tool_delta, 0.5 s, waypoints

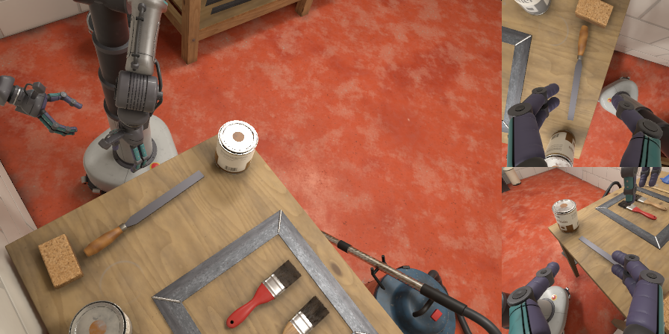R -249 698 457, 85 53 0, 0 -1 -100, 50, tips 0 -31 96, 8 30 97, -8 30 97. L -132 688 370, -18 97 -19, -74 -1 67, 50, tips 0 31 96, 8 -30 97, -8 -30 97. Camera 1772, 15 87 47, 99 -17 0

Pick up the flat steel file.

R493518505477519514501i500501500m500501500 L541486504497506511501t500500500i500499500m500499500
